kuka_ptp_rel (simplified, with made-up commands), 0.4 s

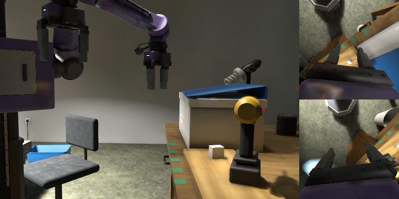R joints 141 2 67 81 112 103 -147, 418 66 1147, 0 0 -100, 0 100 0, 94. L joints 159 -15 -44 113 49 -74 -33, 391 434 1064, 0 1 -100, 1 100 1, 53. Torso joints 726. Camera 1048 -234 1100, -72 69 -9, 69 72 1

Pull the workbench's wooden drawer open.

R: PTP_REL {A1 0.10, A2 0.26, A3 0.05, A4 0.34, A5 0.02, A6 -0.12, A7 0.12}
L: PTP_REL {A1 -7.38, A2 1.98, A3 2.38, A4 8.16, A5 -1.62, A6 28.85, A7 -19.43}
L: GRIP(30.9)
